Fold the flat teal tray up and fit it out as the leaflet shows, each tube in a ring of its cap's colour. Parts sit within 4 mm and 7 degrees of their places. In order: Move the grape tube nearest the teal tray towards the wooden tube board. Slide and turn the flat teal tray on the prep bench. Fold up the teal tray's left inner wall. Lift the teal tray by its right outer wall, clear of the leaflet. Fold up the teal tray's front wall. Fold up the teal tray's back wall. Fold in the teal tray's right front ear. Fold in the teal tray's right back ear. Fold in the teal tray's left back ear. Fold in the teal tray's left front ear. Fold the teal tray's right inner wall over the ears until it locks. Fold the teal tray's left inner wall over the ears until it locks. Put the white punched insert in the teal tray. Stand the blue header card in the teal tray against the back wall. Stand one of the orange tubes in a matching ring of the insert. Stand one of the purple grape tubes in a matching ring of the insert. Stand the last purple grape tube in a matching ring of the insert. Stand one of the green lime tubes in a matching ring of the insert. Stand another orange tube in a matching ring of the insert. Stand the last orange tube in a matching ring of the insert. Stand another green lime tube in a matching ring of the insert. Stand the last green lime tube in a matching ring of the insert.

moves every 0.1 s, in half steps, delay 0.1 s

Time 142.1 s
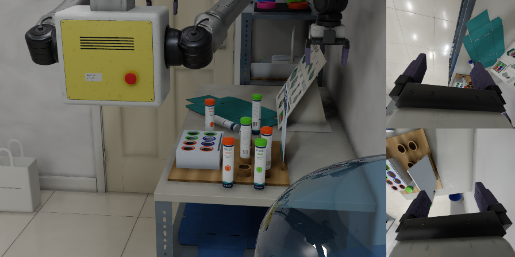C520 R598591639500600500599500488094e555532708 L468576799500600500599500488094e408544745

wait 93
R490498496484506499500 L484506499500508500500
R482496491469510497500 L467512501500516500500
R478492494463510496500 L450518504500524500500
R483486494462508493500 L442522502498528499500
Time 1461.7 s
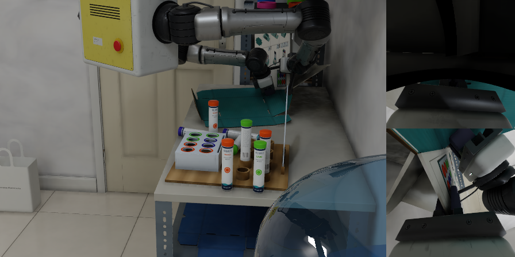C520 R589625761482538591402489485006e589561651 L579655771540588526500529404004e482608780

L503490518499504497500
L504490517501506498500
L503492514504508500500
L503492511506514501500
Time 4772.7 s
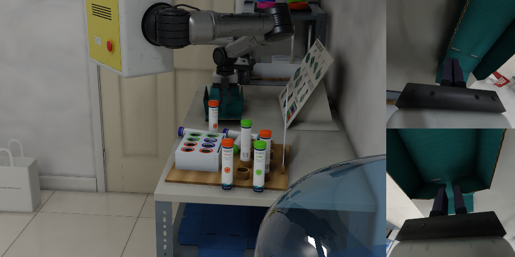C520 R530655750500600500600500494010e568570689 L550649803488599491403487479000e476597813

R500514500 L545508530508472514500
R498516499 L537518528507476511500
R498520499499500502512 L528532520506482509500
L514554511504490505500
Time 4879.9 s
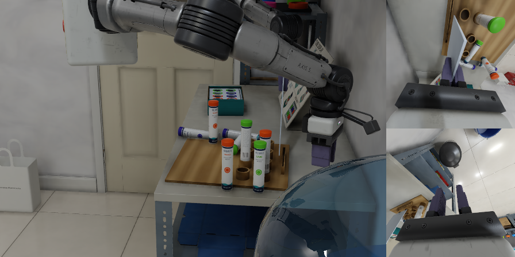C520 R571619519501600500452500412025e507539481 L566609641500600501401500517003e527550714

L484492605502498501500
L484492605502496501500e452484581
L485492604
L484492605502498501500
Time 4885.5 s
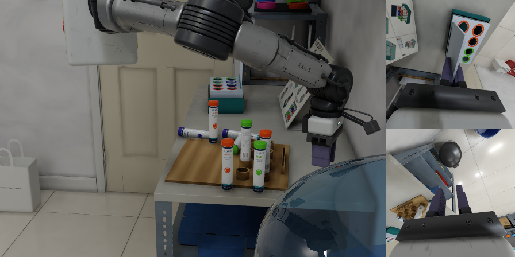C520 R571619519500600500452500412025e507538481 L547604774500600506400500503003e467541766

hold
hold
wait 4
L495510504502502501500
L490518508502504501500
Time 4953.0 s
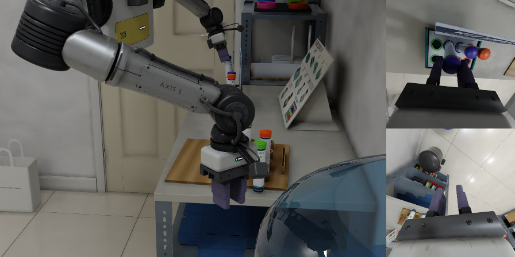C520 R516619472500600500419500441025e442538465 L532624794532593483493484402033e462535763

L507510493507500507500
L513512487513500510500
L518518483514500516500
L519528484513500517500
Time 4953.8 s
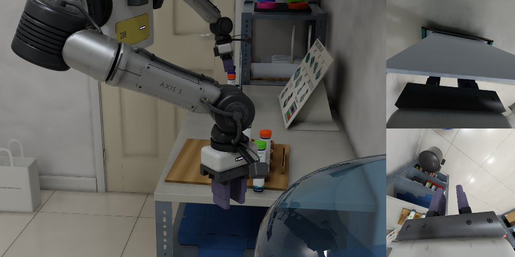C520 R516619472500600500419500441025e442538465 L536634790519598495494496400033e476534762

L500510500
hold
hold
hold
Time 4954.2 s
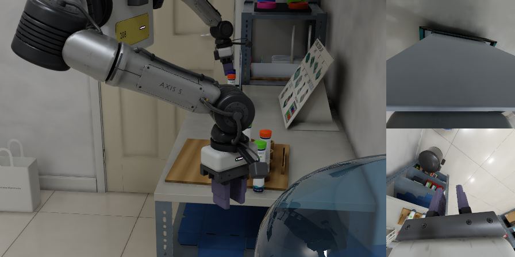C520 R516619472500600500419500441025e442538465 L537636790519598495494496400033e476534762

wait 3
L500502500502500501510
L500502500502500501506
hold
L499502502
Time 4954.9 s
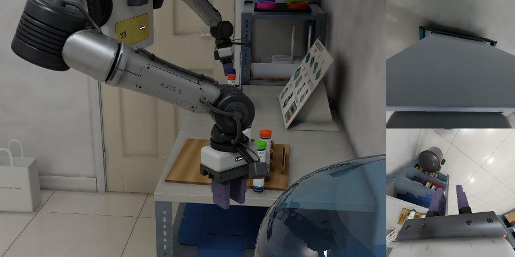C520 R516619472500600500419500441025e442538465 L537636790519598495494496400037e477534762

hold
hold
L500488500
L500468500
L494450501
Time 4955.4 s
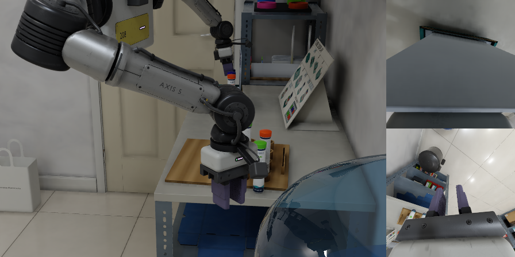C520 R516619472500600500419500441025e442538465 L537634790519598495494496400039e475533762

L486440500
L483428501498502499513
L489412498498504499500
L500414481500504500521
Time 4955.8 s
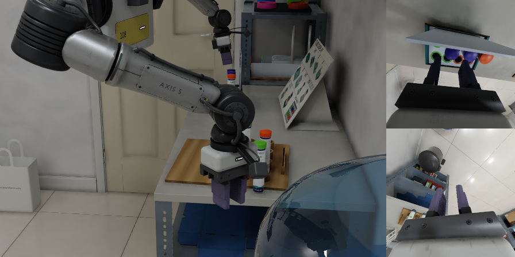C520 R516619472500600500419500441025e442538465 L534620790519598495493496400040e465525762

L510430450502506501500
L516454421500508500500
L521478402500506500500
L523494394500506500500
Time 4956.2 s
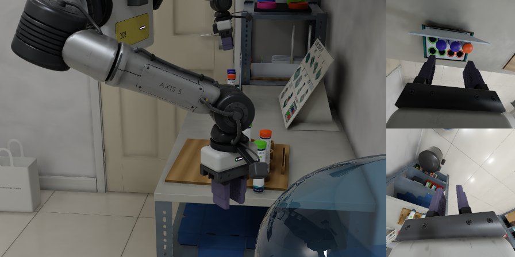C520 R516619472500600500419500441025e442538465 L536606778519598495488497401060e462516760

L522500392500506500500
L521502393500506500500
L523502394500506500500
L523500394499506502500
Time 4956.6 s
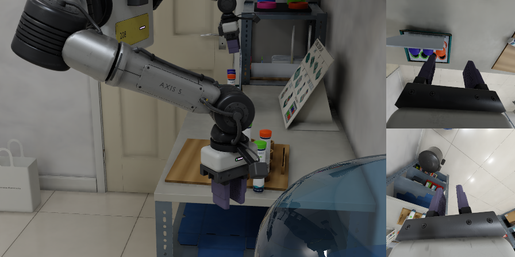C520 R516619472500600500419500441025e442538465 L541606754518598495484498401060e467513759

L523500394499506502500e533516504
L521500393500506500500e535524505
L522500392500506500500e542530505
L521500393500506500500
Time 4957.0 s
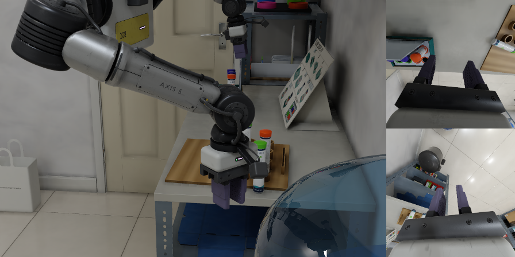C520 R516619472500600500419500441025e442538465 L545606731518598495480498402060e475517760

L520500395500506500500
L517500393500504500500
L512502392500504500500
L507502394500506500500
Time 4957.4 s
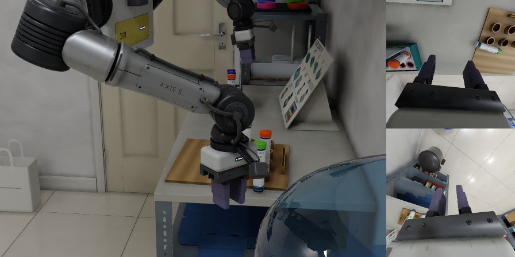C520 R516619472500600500419500441025e442538465 L549606708517598494476499403060e488527760

L501500392500506500500
L497500390500506500500
L495500391500506500500
L492502391500506500500
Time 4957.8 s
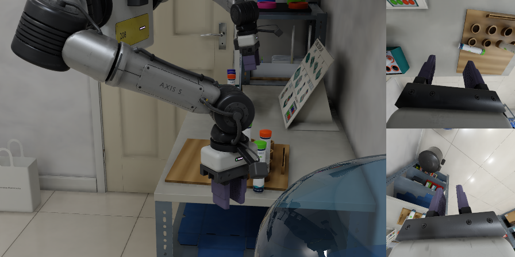C520 R516619472500600500419500441025e442538465 L549606684517598494472499404060e504542755

L489504392500506500500e586576448
L488508394500506500500
L485510394500506500500
L479514393502506501500
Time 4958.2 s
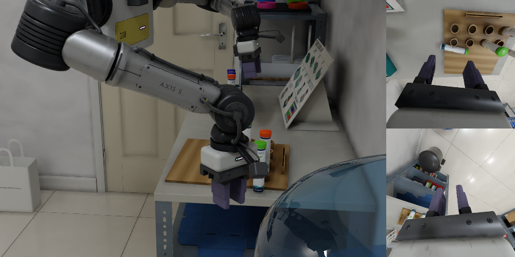C520 R516619472500600500419500441025e442538465 L547607661517598494468500405060e523559741

L476516394502506501500
L476518394500506500500
L477518396500506500500
L477522404500506500500e547548402
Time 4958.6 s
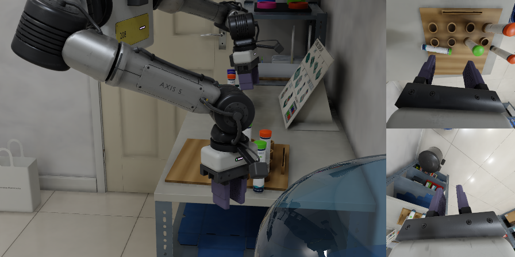C520 R516619472500600500419500441025e442538465 L542611638516598494463500407060e537575719

L479528416500506500500
L485532441
L491536469
L496530491
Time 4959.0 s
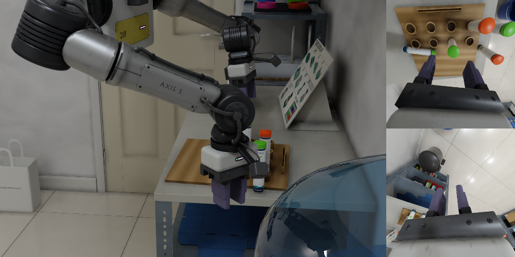C520 R516619472500600500419500441025e442538465 L538617622516598494461501408060e541582705

L498516499
hold
hold
hold
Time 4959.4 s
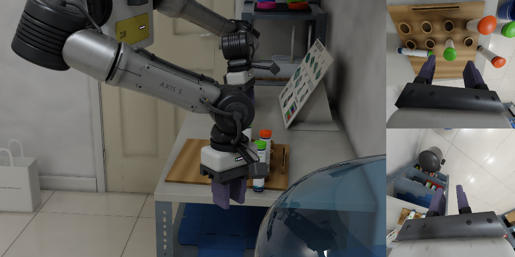C520 R516619472500600500419500441025e442538465 L537620622516598493461500408060e541583705

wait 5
L503500499
hold
hold
hold
L500520500500500500497
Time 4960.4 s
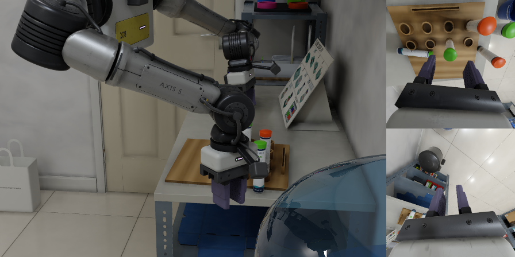C520 R516619472500600500419500441025e442538465 L538620622516598493461500408060e541583705

L502542501500500500496
L499552502
L500550500
L500544500
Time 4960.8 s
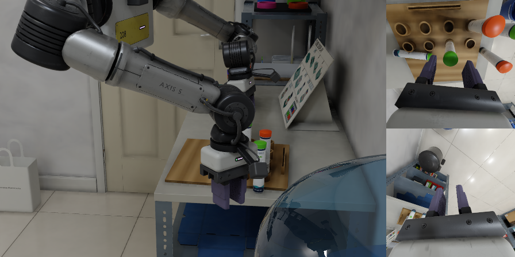C520 R516619472500600500419500441025e442538465 L538629622516599494461500408056e538587706

L500536500
L500520500
L502506501
hold
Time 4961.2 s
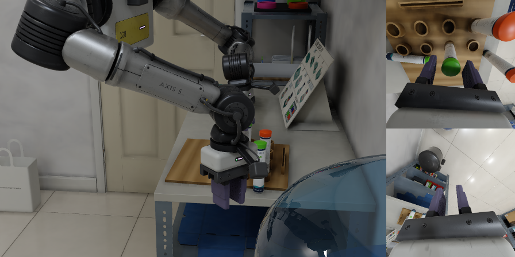C520 R516619472500600500419500441025e442538465 L538635622516598493461500408056e537589706

L500500500500500500474
hold
hold
hold
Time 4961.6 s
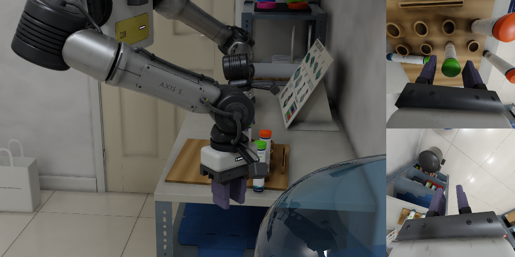C520 R516619472500600500419500441025e442538465 L538635622516598493461500408054e537589706

hold
hold
hold
hold
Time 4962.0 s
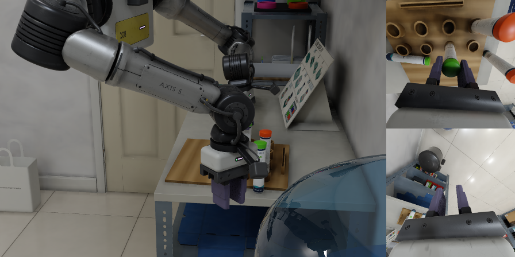C520 R516619472500600500419500441025e442538465 L538635622516598493461500408034e537589706

hold
L500498500500500500496
hold
L500500500
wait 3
L500478500500500500504
L500456504
L504448524
L505454548500498500500e498462548
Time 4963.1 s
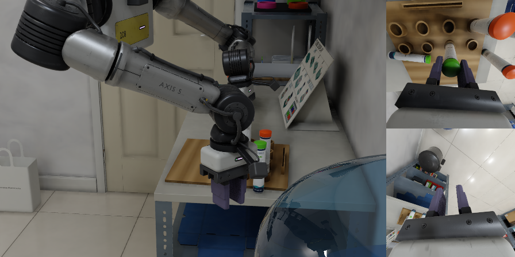C520 R516619472500600500419500441025e442538465 L538629622516598493461500408034e538586708

L509470576498496499500e482452578
L511488596497496498500e461444601
L510496605498494499500
L512498606498494499500
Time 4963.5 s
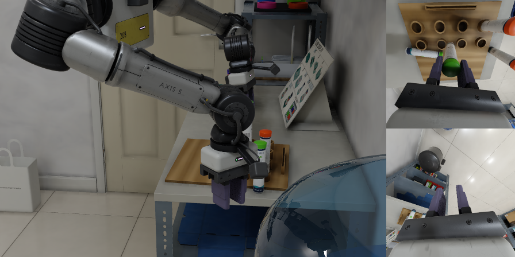C520 R516619472500600500419500441025e442538465 L540624640517598492463499407033e531574728

L513498604498494499500
L512496606497496498500
L509496607498496496500
L506494607499494497500
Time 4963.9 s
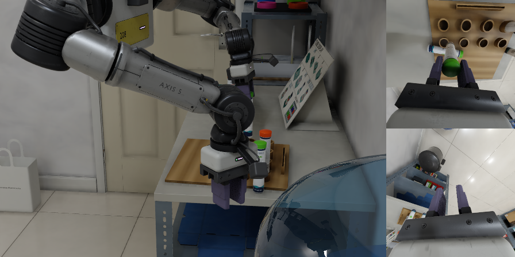C520 R516619472500600500419500441025e442538465 L543623663519598491467498406033e515558747

L500494606498494499500
L493492606498494499500
L481490603498494499500
L473488601497494498500
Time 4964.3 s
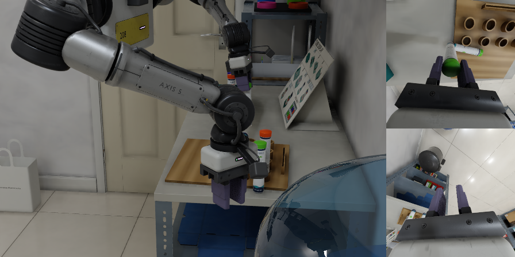C520 R516619472500600500419500441025e442538465 L542622686520597491471497404033e499538757

L467486599497494498500
L462484599498496499500e422412508
L462486599498496499500
L463486597497494498500
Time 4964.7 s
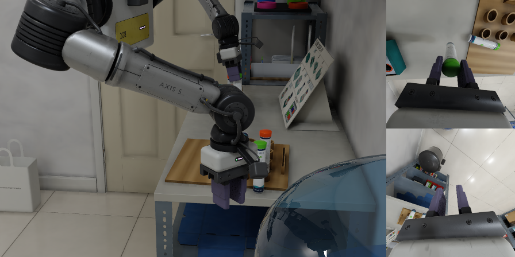C520 R516619472501600500419500441025e442538465 L535618707522597489474495403033e482518759

L463486597498494499500
L462486596498494499500
L466488585498496499500
L470488575498496499500e504442474
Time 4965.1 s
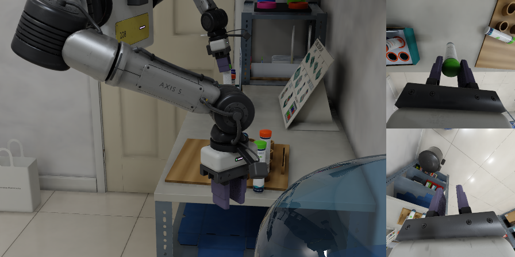C520 R516619472500600500419500441025e442538465 L527616728524596488479493403033e475502755

L475488571498496499500e490462482
L473488577498496499500e444492499
L469488580498496499500
L467486583498496499500
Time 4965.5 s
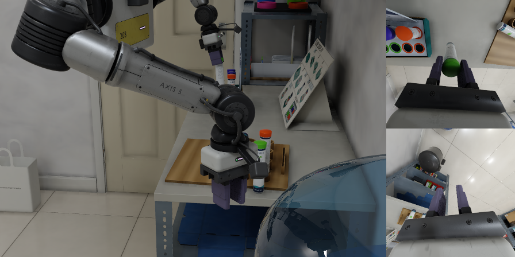C520 R516619472500600500419500441025e442538465 L521613745525596488482492402033e464500754

L465486591498496499500
L462486596497496498500
L462486596497496498500
L472490598497494498500
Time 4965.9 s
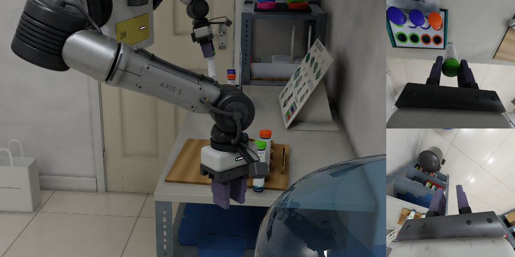C520 R516619472500600500419500441025e442538465 L513610765527595486485490402033e444509755

L486494602498494499500
L509502600498494499500
L535512595498494499500
L559522583498494499500
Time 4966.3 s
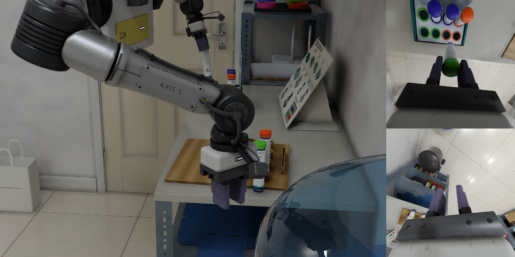C520 R516619472500600500419500441025e442538465 L512610786529595485489487401033e445521758

L572528573498494499500
L574530560499496497500
L569530545499496497500
L556528528
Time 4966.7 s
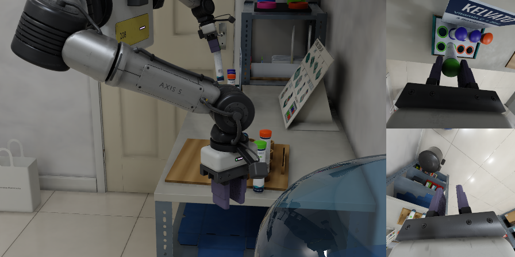C520 R516619472500600500419500441025e442538465 L527616801531594484492485401033e461533763

L544524513
L526516504
L512506500
hold
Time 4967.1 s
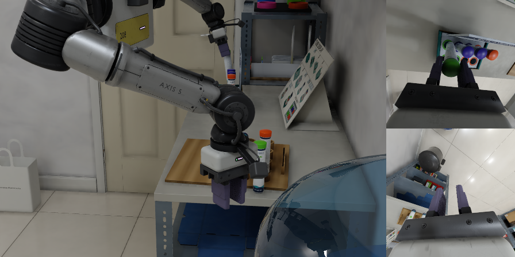C520 R516619472500600500419500441025e442538465 L534620804531594484493485401033e468537763

L500500500
hold
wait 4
L498500499
hold
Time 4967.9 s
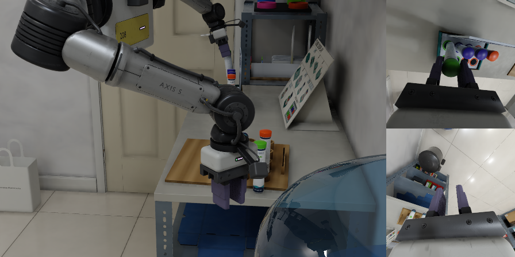C520 R516619472500600500419500441025e442538465 L534620804531594484493486401033e468537763

hold
hold
L501510503501502503500
L501518506
L501516506502502501500
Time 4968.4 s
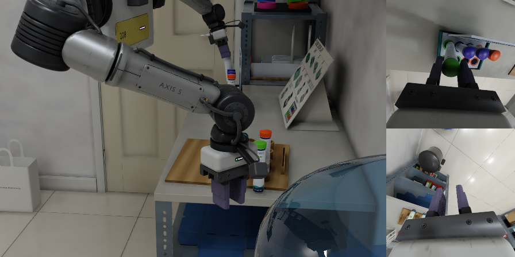C520 R516619472500600500419500441025e442538465 L534622804530594484492486401033e469538763

L496512507
L494510506502500501500
L500510500503500502500
L508510491507500507500
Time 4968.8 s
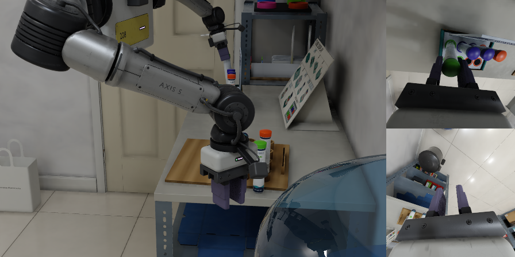C520 R516619472500600500419500441025e442538465 L534625805529595485492487401033e470539763

L514512485513500510500
L518520483514500516500
L518528483516500517500
L515536488511500512500
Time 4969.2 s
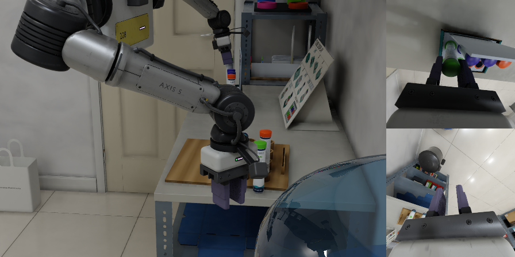C520 R516619472500600500419500441025e442538465 L537629801519598495493497400033e476536762

L506540494506500506500
L501534498
L502522501
L501510503
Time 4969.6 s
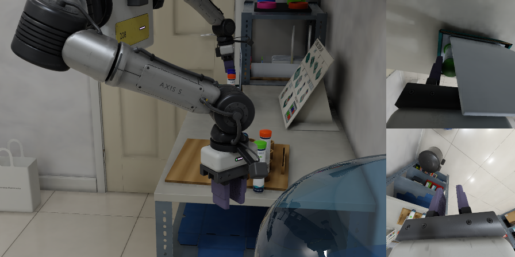C520 R516619472500600500419500441025e442538465 L538636801516599498493499400033e482539762

hold
hold
hold
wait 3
L500500500499500502510
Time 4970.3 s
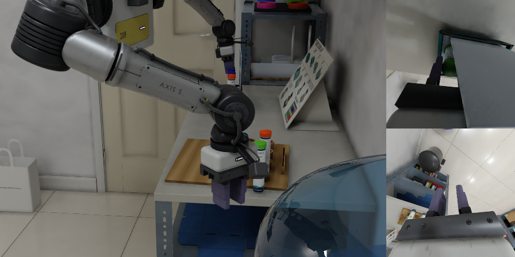C520 R516619472500600500419500441025e442538465 L538636801516599498493499400033e482539762

L500500500499500502506
hold
hold
L500490500
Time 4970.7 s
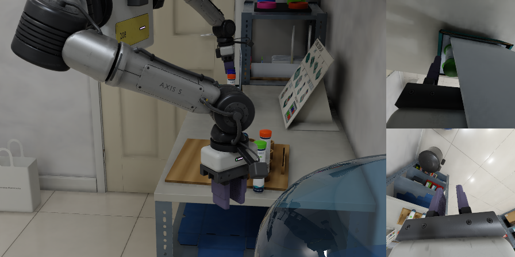C520 R516619472500600500419500441025e442538465 L538637801516599497493498400039e482539762

L500470500
L494452499
L487440499
L484438481500500500507
